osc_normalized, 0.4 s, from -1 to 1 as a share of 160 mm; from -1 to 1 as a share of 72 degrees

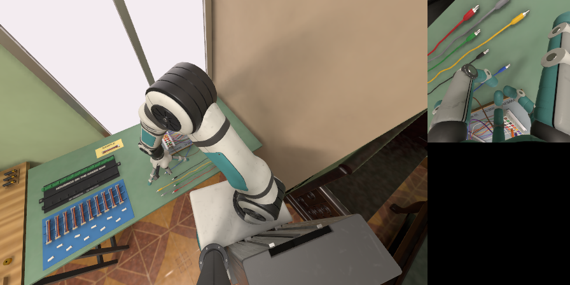R 387 322 58, 0 -1 -100, 95 33 0, 17, tips 0 -16 133, 113 -37 129, 10 13 133, -10 13 133, -113 -37 129. Base. Camera 7 169 832, 50 -16 -85, -29 -96 0

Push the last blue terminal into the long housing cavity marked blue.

[-0.017, 0.008, -0.018, 0.003, 0.000, 0.008, 0.79, 0.000, 0.000, 0.000, 0.000, 0.000, 0.000, 0.000, 0.000, 0.000, 0.000, 0.000, 0.000, 0.000, 0.000, 0.000, 0.000, 0.000, 0.000]
